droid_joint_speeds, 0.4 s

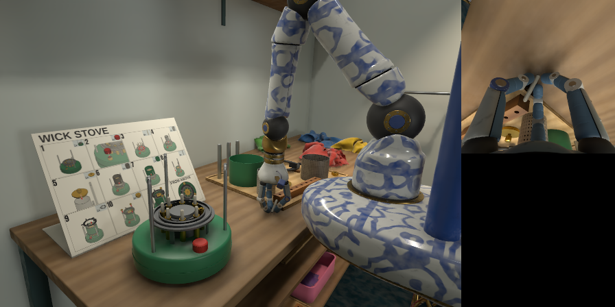R joints -14 32 -11 141 27 8 -36, 353 9 15, 2 -4 -100, 97 25 1, 13, tips 0 -16 147, 12 7 146, -12 7 147. Torso joints 573. Base. Camera -51 717 394, 60 -76 -25, -78 -63 1

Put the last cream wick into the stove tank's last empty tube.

[0.00, 0.00, 0.00, 0.00, 0.00, 0.00, 0.00, 0.92, 0.000, 0.000, 0.000, -0.004, -0.002, 0.000, 0.003, -0.003, 0.000, 0.000, 0.000, 0.000, 0.000]
